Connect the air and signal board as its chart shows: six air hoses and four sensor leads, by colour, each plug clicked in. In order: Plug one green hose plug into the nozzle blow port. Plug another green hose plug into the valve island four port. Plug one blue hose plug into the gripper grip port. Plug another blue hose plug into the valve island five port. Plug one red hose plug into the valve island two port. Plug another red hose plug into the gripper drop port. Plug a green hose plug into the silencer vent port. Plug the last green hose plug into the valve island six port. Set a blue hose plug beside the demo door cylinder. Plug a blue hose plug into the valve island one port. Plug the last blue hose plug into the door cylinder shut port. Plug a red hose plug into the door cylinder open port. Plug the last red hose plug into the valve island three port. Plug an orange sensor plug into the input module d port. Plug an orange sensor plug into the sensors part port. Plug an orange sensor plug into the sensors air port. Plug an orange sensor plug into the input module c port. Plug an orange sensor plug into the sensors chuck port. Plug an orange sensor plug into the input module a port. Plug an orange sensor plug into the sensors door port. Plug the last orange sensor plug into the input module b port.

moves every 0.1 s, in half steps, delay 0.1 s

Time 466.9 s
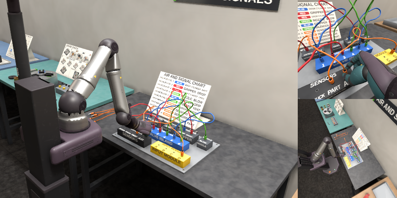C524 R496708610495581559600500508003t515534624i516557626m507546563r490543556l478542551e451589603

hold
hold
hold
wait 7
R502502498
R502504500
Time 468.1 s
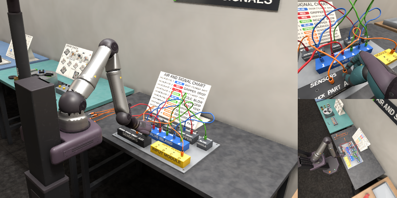C524 R496708610495581559600500508003t515534624i516557626m507546563r490543556l478542551e451589603

R502508500
R502508500
R502510498
R500512498
hold
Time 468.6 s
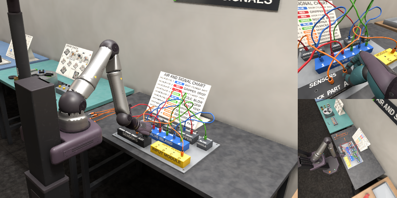C524 R497710610495581559600500508003t515534624i516557626m507546563r490543556l478542551e452590604

Rt502515495i502484494
Rt502518493i503481492
Rt502521492i504478491
Rt503524491i505476489
Rt503526489i505473487
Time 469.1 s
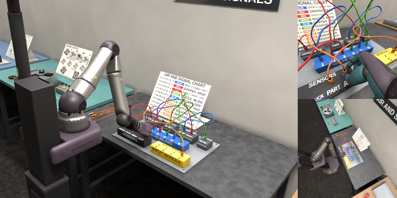C524 R497711610495581559600500508002t516534624i516557626m507546563r490543556l478542551e452591604

Rt504529487i506471485
hold
hold
Rt503528487
R499502496t504531485i507468482
R499504494t504532485i507467482
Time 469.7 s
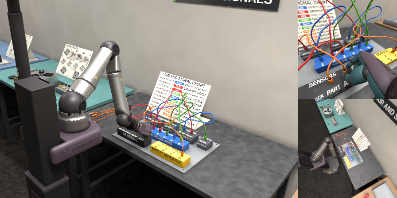C524 R497711610495581559600500508001t516535624i516557626m507546563r490543556l478542551e452591604

R498506490
R497510490
R495514493
R493516495
R491518497
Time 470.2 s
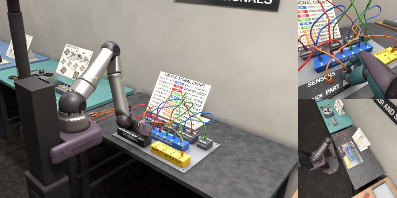C524 R497712609495580559600500508001t516535624i516557626m507546563r490543556l478542551e453593605

R491522497
R491522497
R491520497
R489518496
hold
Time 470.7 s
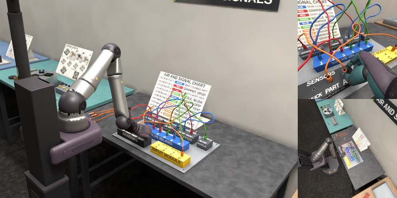C524 R496713609496580560600499508001t517535624i516557626m507546563r490543556l478542551e454595606

R491516497
R494510499
R496504499
hold
hold
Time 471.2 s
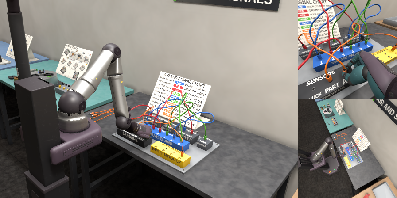C524 R496713609496580560600499508001t517535624i516557626m507546563r490543556l478542551e454595605

hold
R496500499
R498496498
R498494498
hold
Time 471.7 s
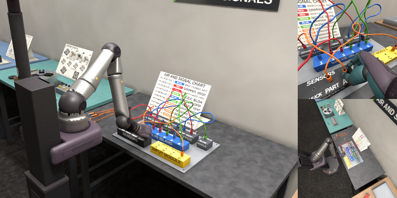C524 R496713609495581559600500508001t516535624i516557626m507546563r490543556l478542551e454594605

hold
hold
R500498498
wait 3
Rt502520492i504478490
Rt500503499i500496499
Rt500498500i499502500
Rt500496500i499503500
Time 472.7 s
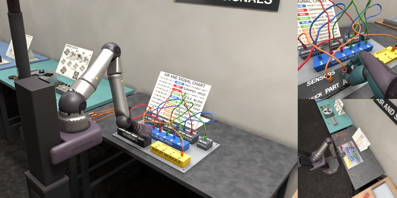C524 R496713609495581559600500508003t516534624i516558626m507546563r490543556l478542551e454594605

Rt500493500i499508499m500499502r500499501l500499501
Rt499492500i499509499m500498506r500499502
Rt499497500i499506499m499499504r500499505l500498505
Ri500501500m499498505r500499504l500499504
R499492494m500498504r500499507
